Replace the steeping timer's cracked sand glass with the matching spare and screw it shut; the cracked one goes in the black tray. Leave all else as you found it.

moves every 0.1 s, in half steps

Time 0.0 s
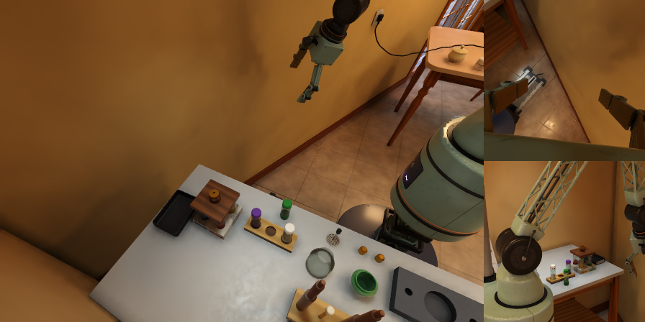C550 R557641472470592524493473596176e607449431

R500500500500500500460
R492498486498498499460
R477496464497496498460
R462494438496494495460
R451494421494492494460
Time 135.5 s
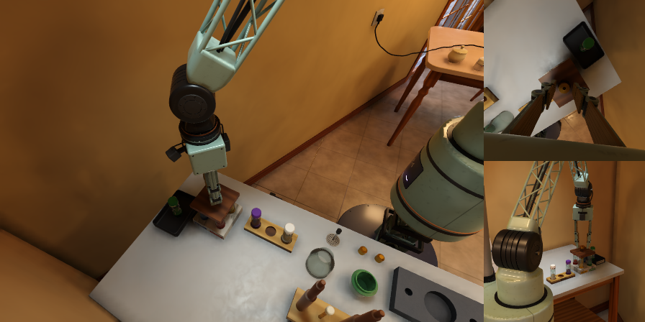C550 R478651346500600500468500595049e555477356

R503466499
R509440501
R518420501
R527414505
R539414504
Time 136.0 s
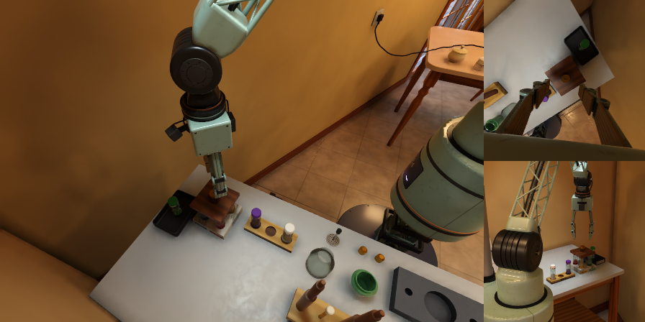C550 R482635347499600500468500595080e565466357

R544432505
R539448504
R526470503
R511488502
hold
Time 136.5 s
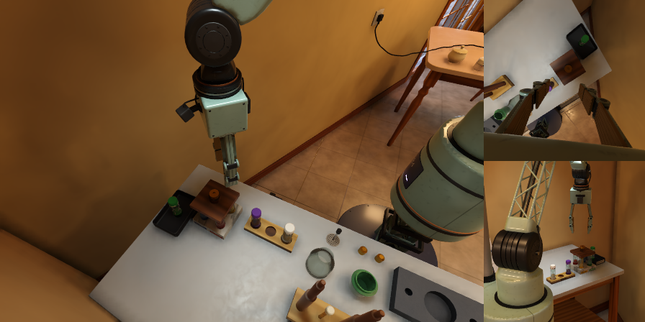C550 R490623347499600500468500595080e575457358

hold
hold
hold
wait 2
R500502500
hold
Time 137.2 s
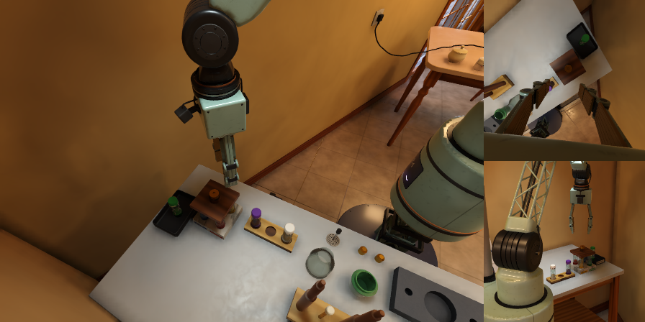C550 R490624348500600500468500595080e575457358

hold
hold
hold
hold
hold
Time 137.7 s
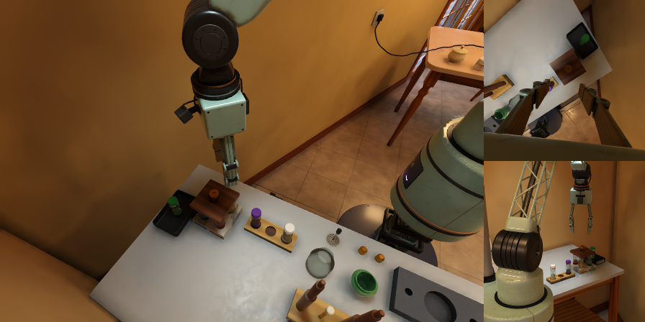C550 R490624348500600500468500595080e574458358

hold
hold
hold
hold
hold
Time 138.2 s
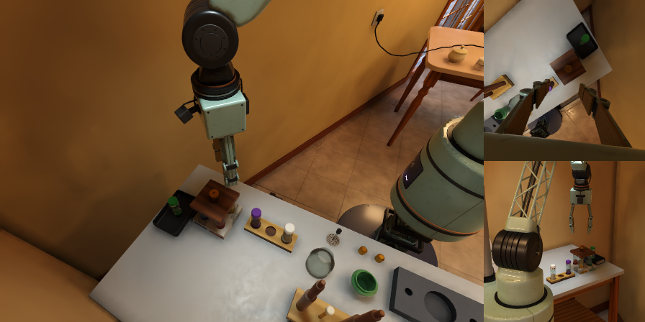C550 R490624348500600500468500595080e574458358

done
